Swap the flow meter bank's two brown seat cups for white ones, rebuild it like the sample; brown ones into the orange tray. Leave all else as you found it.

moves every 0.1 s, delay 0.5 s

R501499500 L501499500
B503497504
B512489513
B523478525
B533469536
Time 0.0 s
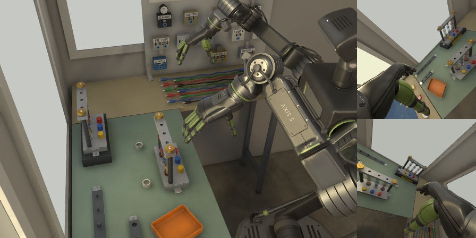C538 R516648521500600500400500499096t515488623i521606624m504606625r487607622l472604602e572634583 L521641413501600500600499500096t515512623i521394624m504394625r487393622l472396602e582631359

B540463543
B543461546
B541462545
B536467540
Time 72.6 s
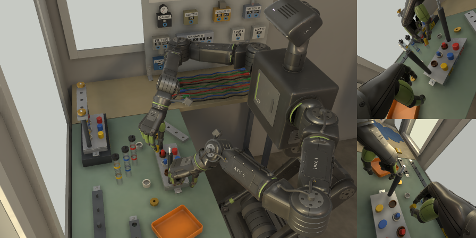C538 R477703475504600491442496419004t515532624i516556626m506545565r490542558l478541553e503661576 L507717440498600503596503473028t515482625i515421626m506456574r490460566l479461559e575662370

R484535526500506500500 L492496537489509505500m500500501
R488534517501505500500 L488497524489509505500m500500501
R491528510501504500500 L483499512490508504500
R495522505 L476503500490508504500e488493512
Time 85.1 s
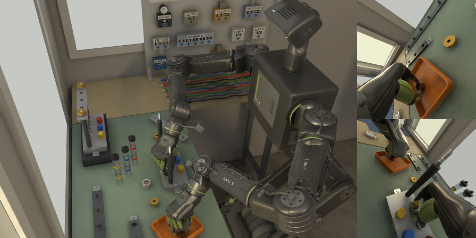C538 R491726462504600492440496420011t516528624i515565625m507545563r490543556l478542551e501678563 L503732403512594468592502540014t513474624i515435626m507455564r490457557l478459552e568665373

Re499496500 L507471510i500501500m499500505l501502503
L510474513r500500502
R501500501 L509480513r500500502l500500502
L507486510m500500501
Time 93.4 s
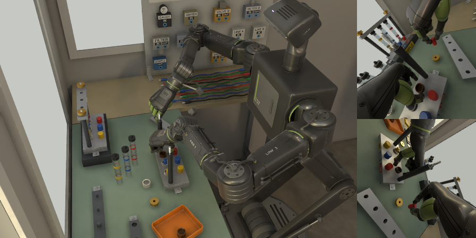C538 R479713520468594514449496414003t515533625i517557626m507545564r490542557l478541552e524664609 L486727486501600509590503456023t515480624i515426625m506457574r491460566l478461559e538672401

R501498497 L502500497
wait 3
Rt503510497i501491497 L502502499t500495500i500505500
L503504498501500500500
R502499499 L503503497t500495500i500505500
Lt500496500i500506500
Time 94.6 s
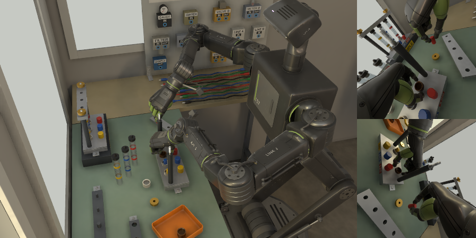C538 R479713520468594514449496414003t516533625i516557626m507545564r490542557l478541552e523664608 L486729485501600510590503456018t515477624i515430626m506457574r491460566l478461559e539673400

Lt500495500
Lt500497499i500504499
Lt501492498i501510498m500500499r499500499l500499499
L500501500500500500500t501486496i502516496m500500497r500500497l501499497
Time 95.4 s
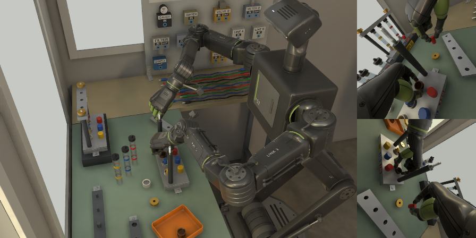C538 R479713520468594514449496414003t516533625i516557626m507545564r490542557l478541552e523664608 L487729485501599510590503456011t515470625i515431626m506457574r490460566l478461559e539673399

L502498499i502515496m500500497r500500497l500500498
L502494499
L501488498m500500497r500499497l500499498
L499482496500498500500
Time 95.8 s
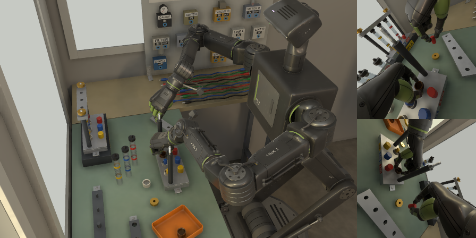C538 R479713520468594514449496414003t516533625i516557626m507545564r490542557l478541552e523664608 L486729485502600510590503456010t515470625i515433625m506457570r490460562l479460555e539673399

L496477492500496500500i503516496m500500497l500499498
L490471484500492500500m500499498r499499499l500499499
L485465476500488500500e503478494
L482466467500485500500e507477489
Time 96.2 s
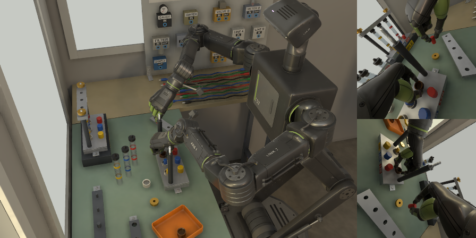C538 R479713520469594514449496414003t516533625i516557626m507545564r490542557l478541552e523664608 L486728485502600510590503456009t515469625i515432625m506457567r490460559l479460553e539673399

L481470459500483500500m500499499r500499499
L485481453500484500500
L489490449500485500500
L496498448500485500500
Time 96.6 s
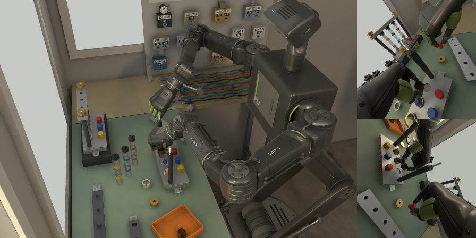C538 R479713520468594514449496414003t516533625i516557626m507545564r490542557l478541552e523664608 L484719481501600510592503462009t515469625i516432625m506456564r490459557l478458551e540668398

L504503450499485500500
L515508452499484500500e526503477
L523512454500484500500e531503476
R501499500 L529515455500484500500e534505477
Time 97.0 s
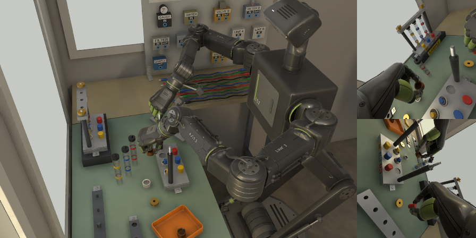C538 R479713520468594514449496414003t516533625i516557626m507545564r490542557l478541552e523664608 L475707462499600510599503487010t515469625i516432626m506455563r490458556l478458551e546661390

L531516456499483500500e535507479
L530516459499483500500t503484495e533505482
Rt499510497 L528516461500484500500
L525517467500487500500
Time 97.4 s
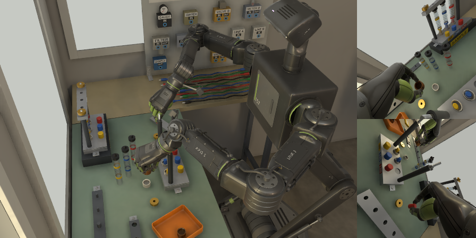C538 R479713520468594514449496414003t516533625i516557626m507545564r490542557l478541552e523664608 L477709440497600509599502510010t515469625i516432626m506455562r490457556l478458551e557662380

L521516473499489500500
L514515483499493499500
Rt502509498 L507512491500496500500
L502506497
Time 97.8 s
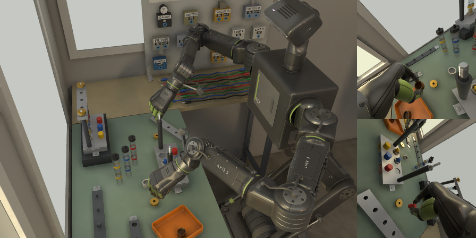C538 R479712520468594514449496414003t516533625i516557626m507545564r490542557l478541552e523664608 L488715424494600507595503532010t515469625i516432626m506455562r490457556l478458551e569664373

hold
L501499501
hold
hold
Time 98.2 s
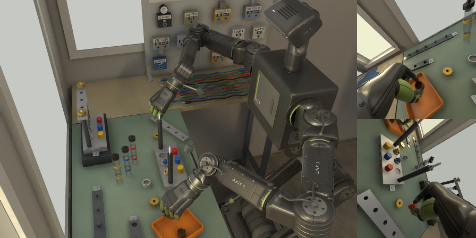C538 R479712520468594514449496414002t514533625i516557626m507545564r490542557l478541552e523664608 L497723412494600506588503547010t516469625i516432626m506455562r490457556l478458551e579667369

hold
hold
hold
L500499501
hold
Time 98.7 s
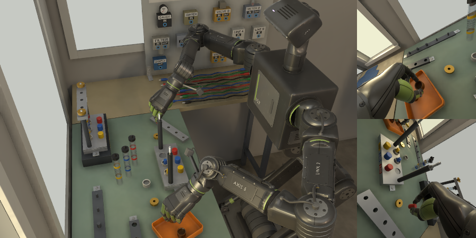C538 R479713520468594514449496414003t515533625i516557626m507545564r490542557l478541552e523664608 L497725411493600506588503548010t516469625i516432626m506455562r490457556l478458551e579667369

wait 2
L501508502
L501517504
L501518503
L501513501
L501507500
hold
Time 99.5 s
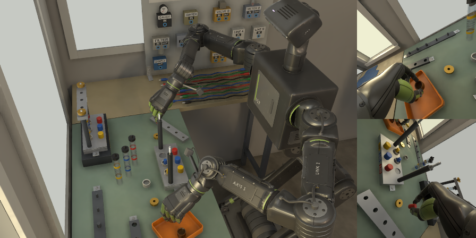C538 R479713520468594514449496414003t515533625i516557626m507545564r490542557l478541552e523664608 L497725411493600506588503548010t516469625i516432626m506455562r490457556l478458551e579668369

hold
Rt502510497 Lt500488497i501513497
Lt500496499i500504499
Lt500501500i500499500
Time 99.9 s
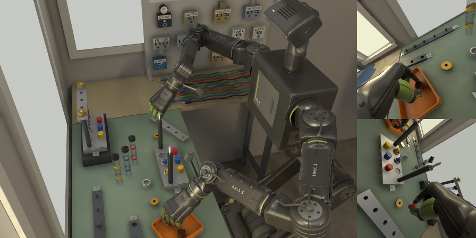C538 R479713520468594514449496414003t515533625i516557626m507545564r490542557l478541552e523664608 L497732412493600506588503548010t516469625i516432626m506455562r490457556l478458551e578671370

L501497500t500503500i500497500
L501489500t500505500i500495500
L500481501500501500500t500517499i501486499m500501505r500500503l501502502
L498477504500504500500t500514500i500491500m500502507r500501503l500501503e498488500
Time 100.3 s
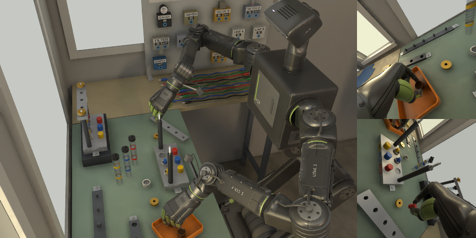C538 R479713520468594514449496414002t515533625i516557626m507545564r490542557l478541552e523664608 L497732412493600506588503548010t516469625i515432626m506455562r490457556l478458551e578671370

L497478507500508499500t499509500i499496500m500502507r500502507l500502506
L494483511500513500500i499501500m500500506r500501504
L492490514500516500500m500500505l500500502
L491494515500518500500r500500502l501500502
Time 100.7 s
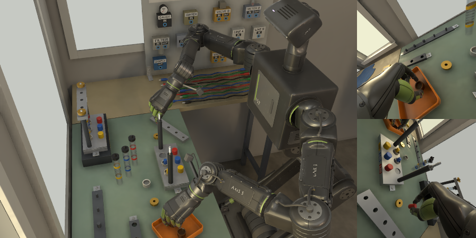C538 R479713520468594514449496414002t515533625i516557626m507545564r490542557l478541552e523664608 L497730412493600506588503548018t516474625i515427626m506455563r490457556l478458551e578669369

L491497516500519500500
L490499516500519500500r500500502
L490499516500519500500r500500502l500500501
L491499516500519501500l500500501
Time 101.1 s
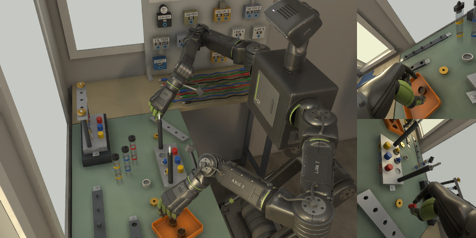C538 R479713520468594514449496414002t515533625i516557626m507545564r490542557l478541552e523664608 L496722415494600507593503538032t515486625i515420625m506457571r490459562l478461557e578666369

L491500516500519501500
L492501516500519500500
L491501516500519500500e486496506
L491501516500519500500
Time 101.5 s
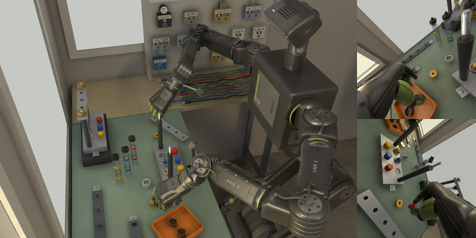C538 R479713520468594514449496414002t515533625i516557626m507545564r490542557l478541552e523664608 L491721422497600508599502511032t515486625i515420625m506457574r490459564l479461558e575666370

L491500516500519500500
L492501516501519500500
L492501516501519500500
L491501516500520501500
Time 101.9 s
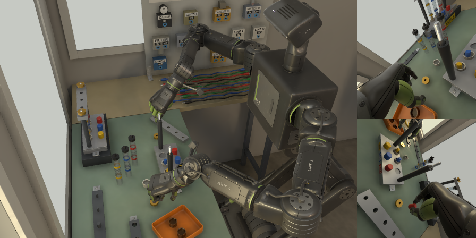C538 R479713520468594514449496414002t515533625i516557626m507545564r490542557l478541552e523664608 L487722429499600509598502482032t515486625i515420625m506457574r490459566l479461559e571666372

L491501515500520501500
L492501515500519500500
L492502516500519500500
L491501516500519500500
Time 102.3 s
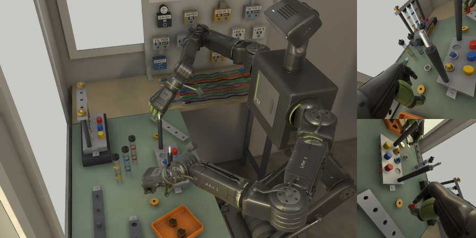C538 R479713520468594514449496414002t515533625i516557626m507545564r490542557l478541552e523664608 L483723436502600509590502456032t515486625i515420625m506457574r490459566l479461559e564665375

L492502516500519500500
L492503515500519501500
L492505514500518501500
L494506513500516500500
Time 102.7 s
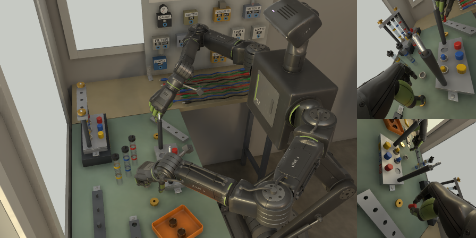C538 R479713520468594514449496414002t515533625i516557626m507545564r490542557l478541552e523664608 L479723443505599509571503429032t515486625i515420625m506457574r490459566l479461559e554669383

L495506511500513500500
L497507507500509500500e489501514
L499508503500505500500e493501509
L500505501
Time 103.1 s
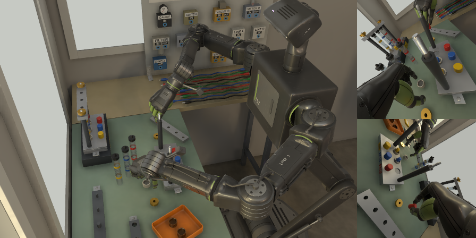C538 R479713520468594514449496414002t515533625i516557626m507545564r490542557l478541552e523664608 L475725449507599508551503414032t515486625i515420625m506457574r490459566l479461559e548673389

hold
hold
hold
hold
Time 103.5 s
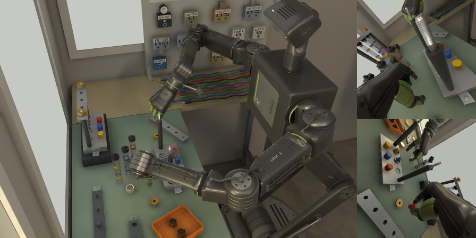C538 R479713520468594514449496414002t515533625i516557626m507545564r490542557l478541552e523664609 L472728454509599506533503406032t515486625i515420625m506457574r490459566l479461559e541675398

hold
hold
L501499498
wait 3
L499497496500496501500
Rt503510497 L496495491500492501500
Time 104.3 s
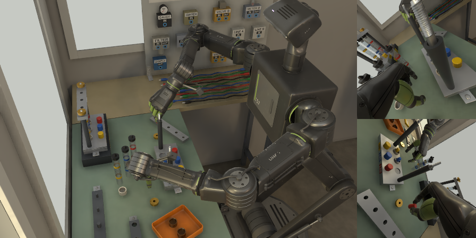C538 R479713520468594514449496414002t515533625i516557626m507545564r490542557l478541552e524664609 L472730454509599506532503405032t515486625i515420625m506457574r490459566l479461559e541675398

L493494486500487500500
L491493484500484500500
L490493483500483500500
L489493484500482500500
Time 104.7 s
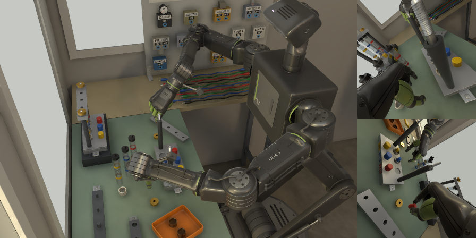C538 R479713520468594514449496414002t515533625i516557626m507545564r490542557l478541552e524664609 L472730454509599506532503405032t515486625i515420625m506457574r490459566l479461559e541675398

L488493485500482501500
Rt500509498 L489493487500482501500
L489495489500482500500
L489497491500482500500e501488498
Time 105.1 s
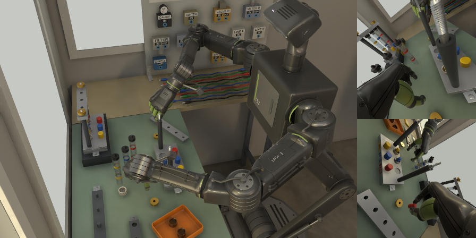C538 R479713520468594514449496414002t517533625i516557626m507545564r490542557l478541552e523664609 L468727448507599508551503414032t515486625i515420625m506457574r490459566l479461559e544673393

L489498495500482501500e498488500
L489499499500482501500
L490501502499482500500
L490502504499482500500
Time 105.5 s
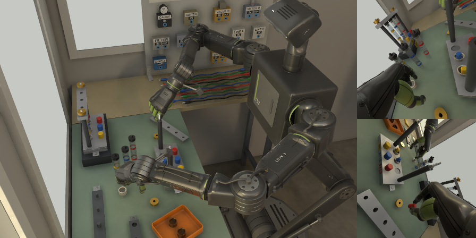C538 R479713520468594514449496414003t516533625i516557626m507545564r490542557l478541552e523664609 L463725442504599509572503431032t515486625i515420625m506457574r490459566l479461559e546671391

L491504506500482501500
L491504506500483501500
L493504505500485500500
L495505505500487500500
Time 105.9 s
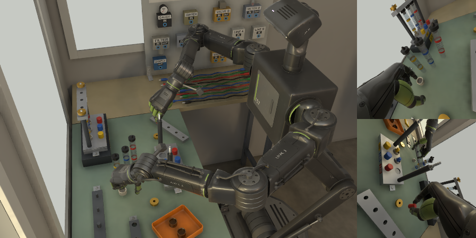C538 R479713520468594514449496414003t516533625i516557626m507545564r490542557l478541552e523664609 L458725440502599510586503450032t515486625i515420625m506457574r490459566l479461559e545667391

L497504504500491500500
L498502503500494500500
L500501501
hold
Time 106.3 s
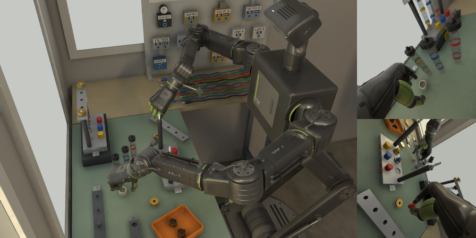C538 R479713520468594514449496414003t516533625i516557626m507545564r490542557l478541552e523664608 L453727443499600509597503476032t515486625i515420625m506457574r490459566l479461559e541664395

hold
hold
hold
L502505500501499500500t500495500i500505500
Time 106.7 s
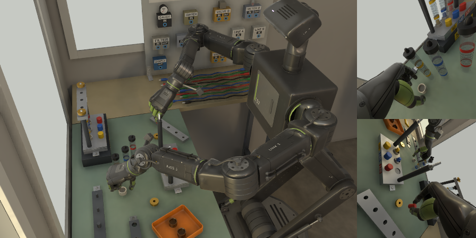C538 R479713520468594514449496414003t516533625i516557626m507545564r490542557l478541552e523664608 L451729444498600509599503488032t515486625i515420625m506457574r490459566l479461559e540664397

L503510500
L503511500t500495500i500505500
L502507499t500495500i500505500
L501503500t500495500i500505500
L501501500t500495500i500505500
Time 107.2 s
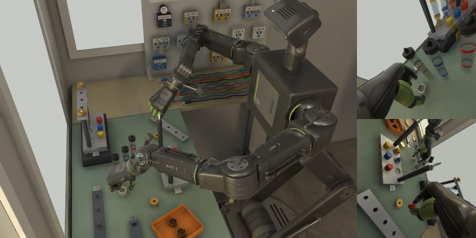C538 R479713520468594514449496414003t516533625i516557626m507545564r490542557l478541552e524664609 L451729444498600509599503488032t515486625i515421625m506457574r490459566l479461559e540664398

Lt500495500i500505500
Lt500495500i500505500
Lt500495500i500505500
Rt499510497 Lt500494500i500505500
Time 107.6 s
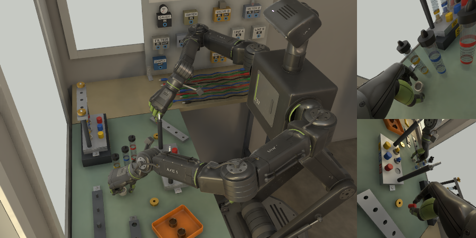C538 R479713520468594514449496414003t516533625i516557626m507545564r490542557l478541552e524664609 L452734445498600509599503489021t515478625i515428625m506457574r490459566l479461559e540667398

Lt500496499i500504499
Lt500490497i501510497m500499498r500500498l500500498
Lt501485495i502515495m500500497r500500497l501500497
Lt501484495i502515495m500500497r500500497
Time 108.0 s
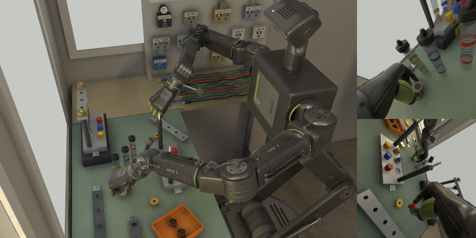C538 R479713520468594514449496414003t516533625i516557626m507545564r490542557l478541552e524664609 L452734445498600509599503489013t515473625i515433626m506457574r490459566l479461559e540667398

Rt502509497 Lt502483495i503516495m500500497r500500497l501499497
Lm500500497r500500497
L502497499m500500497l500500498e500496500
L504491499m500500497r500500497l500500498e501492498
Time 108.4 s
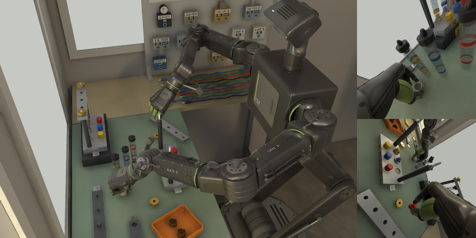C538 R479713520468594514449496414002t514533625i516557626m507545564r490542557l478541552e524664609 L452734445498600509599503489011t515472624i515435625m506456572r490459564l479461558e540667398

L508483499
L518477499500502500500m500500497r500499497l500499498
L528473502500504500500
L533469511500506500500
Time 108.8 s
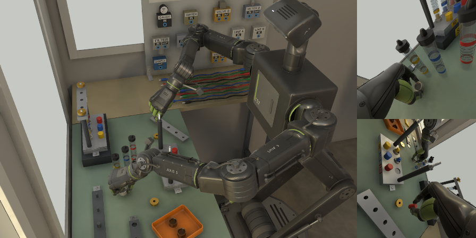C538 R479713520468594514449496414003t515533625i516557626m507545564r490542557l478541552e524664609 L452734445498600509599503489011t515472624i516435625m506456568r490459560l479460555e540666398

L533467520500507500500m500499498r499499499l500499499
L528467529500509500500e505479497
L523469535500510500500e498482504
L518476540500509500500e492487510
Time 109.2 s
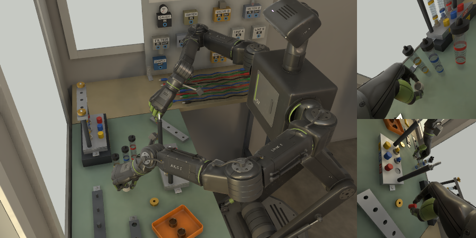C538 R479713520469594514449496414003t515533625i516557626m507545564r490542557l478541552e524664609 L457727444498600509599503487011t515472624i516435625m507456565r490459557l479459552e542663394

L515486541500508499500e488493514
L515500542500507499500e486498516
L518512540501507500500e486504516
L520522536501507500500
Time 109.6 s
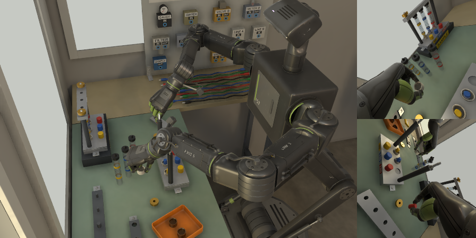C538 R479713520468594514449496414003t515533625i516557626m507545564r490542557l478541552e524664609 L470713454498600509597504476011t515472624i516435625m506455563r490458556l478458551e547655389

L520527531500506500500
L517527524500505500500
L512525516501504500500
L507520508
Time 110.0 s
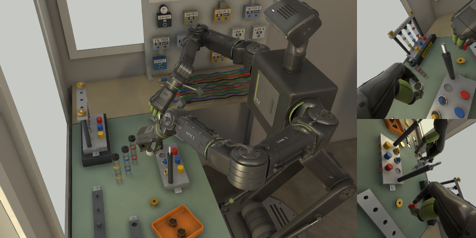C538 R479713520468594514449496414003t515533625i516557626m507545564r490542557l478541552e523664608 L478711474500600510593503464011t515472624i516435625m506455563r490458556l478458551e541652396

L504513502
L502506500
hold
Rt503509498
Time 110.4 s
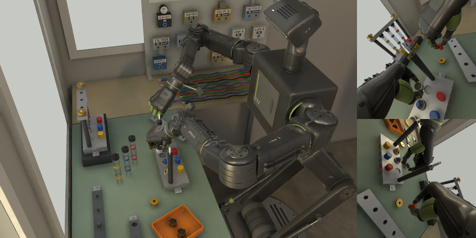C538 R479713520468594514449496414003t515533625i516557626m507545564r490542557l478541552e523664608 L484721484501600509590503457011t515472624i516435625m507455563r490458556l478458551e538657400

hold
Lt503483495r500499499
hold
hold
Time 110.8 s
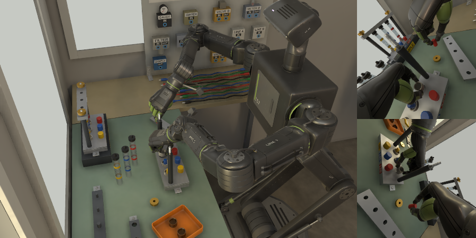C538 R479713520468594514449496414003t515533625i516557626m507545564r490542557l478541552e523664608 L485727485501599510590503456011t515472624i516435625m506455563r490458556l478458551e537662401

L502501499499501501500
L502502500
L502502500499500500500
Rt500509498
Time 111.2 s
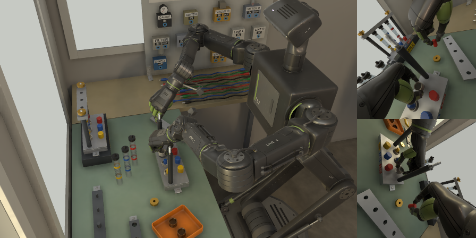C538 R479713520468594514449496414003t517533625i516557626m507545564r490542557l478541552e523664608 L485727485501599510590503456011t516471624i516435625m506455563r490457556l478458551e537662401

L502501499
L502502499
L501502499
hold
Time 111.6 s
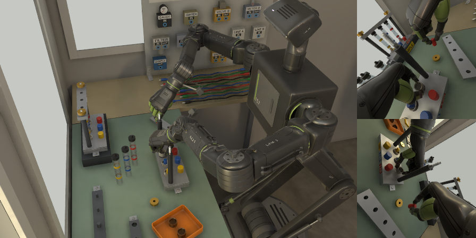C538 R479713520468594514449496414003t517533625i516557626m507545564r490542557l478541552e523664608 L485727485501600509589503455011t516471624i516435625m506455563r490457556l478458551e537662401

L501500500
L501501500
hold
hold
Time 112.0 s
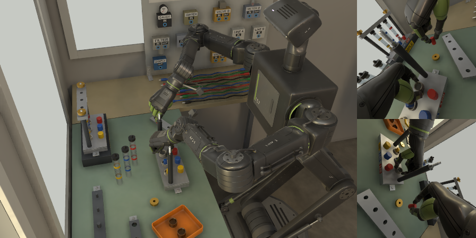C538 R479713520468594514449496414003t516533625i516557626m507545564r490542557l478541552e523664608 L486728485501600509590503456011t516471624i516435625m506455563r490457556l478458551e537663401

hold
L501498500
L501497500
hold
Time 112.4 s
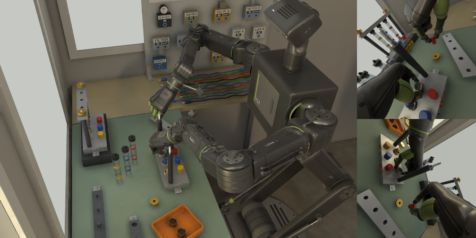C538 R479713520468594514449496414003t516533625i516557626m507545564r490542557l478541552e523664608 L486729485501600509590503456011t516472624i516435625m507455563r490457556l478458551e537663401

L501498499
hold
L501499498
L501500498
